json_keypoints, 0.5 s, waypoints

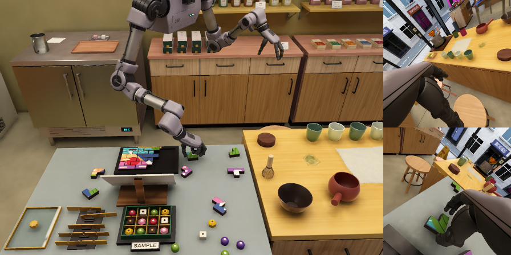R 360 -342 32, 0 0 -100, 72 70 0, 55, tips 15 12 125, 24 82 126, 5 82 125, -11 41 65, -27 38 60. L 419 321 311, 0 0 -100, -100 0 0, 96, tips 15 12 123, 26 -105 124, 5 -106 125, -16 -106 122, -40 -102 103. Base. Camera 995 -1250 953, -47 67 -57, 82 57 -1
{"right": {"points": [359.9, -342.5, 152.2, 332.9, -368.5, 32.2, 386.7, -316.2, 32.2], "thumb": [15.2, 11.8, 124.7], "index": [23.6, 81.8, 125.5], "middle": [5.0, 81.9, 125.1], "ring": [-11.4, 40.6, 65.4], "little": [-27.1, 37.7, 59.9]}, "left": {"points": [419.2, 320.3, 430.9, 360.9, 320.6, 311.0, 476.9, 321.1, 310.7], "thumb": [15.0, 12.0, 123.1], "index": [25.9, -105.4, 124.4], "middle": [5.0, -106.2, 125.3], "ring": [-16.1, -106.3, 121.7], "little": [-39.7, -102.0, 103.2]}, "base": [0.0, 0.0, 0.000]}

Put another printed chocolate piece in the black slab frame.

{"right": {"points": [360.3, -341.9, 140.0, 333.2, -368.0, 20.0, 387.3, -315.6, 20.0], "thumb": [15.3, 11.6, 124.7], "index": [23.3, 81.2, 125.5], "middle": [5.0, 81.2, 125.1], "ring": [-11.5, 40.6, 65.1], "little": [-27.2, 37.7, 59.5]}, "left": {"points": [419.3, 320.3, 430.9, 361.0, 320.5, 311.0, 477.0, 321.0, 310.8]}, "base": [0.1, -0.1, 0.000]}
